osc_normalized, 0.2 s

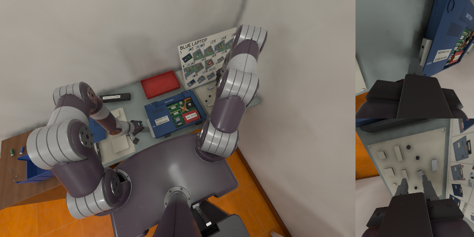R 395 -492 116, 0 1 -100, 100 -1 0, 40. L 335 33 44, 0 -57 -82, 0 -82 57, 0. Base. Camera -3 -26 864, 37 -16 -91, -40 -92 0

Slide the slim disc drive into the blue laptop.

[0.000, 0.000, 0.000, 0.000, 0.000, 0.000, 0.15, -0.002, -0.021, -0.002, 0.000, 0.000, 0.000, 1.00, 0.000, 0.000, 0.000]
